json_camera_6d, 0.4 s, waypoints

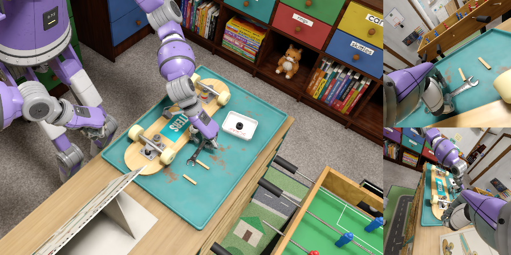R -273 20 950, -10 60 79, 91 -27 32, 0, tips 15 41 124, 24 50 125, 6 50 125, -10 41 61. L 34 58 1146, -9 60 79, -87 -43 23, 10, tips 17 -29 106, 18 -64 107, 6 -43 74, -10 -40 66. Base. Camera 967, 9 -60 -79
{"right": {"position": [-0.273, 0.020, 0.950], "rotation": [-0.403, -0.750, 0.524, 0.910, -0.269, 0.315], "gripper": 0.000, "thumb": [0.015, 0.041, 0.124], "index": [0.024, 0.050, 0.125], "middle": [0.006, 0.050, 0.125], "ring": [-0.010, 0.041, 0.061]}, "left": {"position": [0.034, 0.058, 1.146], "rotation": [-0.480, 0.672, -0.564, -0.872, -0.432, 0.229], "gripper": 0.010, "thumb": [0.017, -0.029, 0.106], "index": [0.018, -0.064, 0.107], "middle": [0.006, -0.043, 0.074], "ring": [-0.010, -0.040, 0.066]}, "base": [0.000, 0.000, 0.000]}

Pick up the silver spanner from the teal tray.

{"right": {"position": [-0.273, 0.020, 0.950], "rotation": [-0.403, -0.750, 0.524, 0.910, -0.269, 0.315], "gripper": 0.000, "thumb": [0.015, 0.045, 0.123], "index": [0.023, 0.048, 0.125], "middle": [0.006, 0.048, 0.125], "ring": [-0.010, 0.041, 0.061]}, "left": {"position": [0.031, 0.073, 1.167], "rotation": [-0.470, 0.677, -0.567, -0.878, -0.423, 0.222], "gripper": 0.010, "thumb": [0.017, -0.029, 0.106], "index": [0.018, -0.064, 0.108], "middle": [0.006, -0.044, 0.075], "ring": [-0.010, -0.040, 0.066]}, "base": [0.000, 0.000, 0.000]}
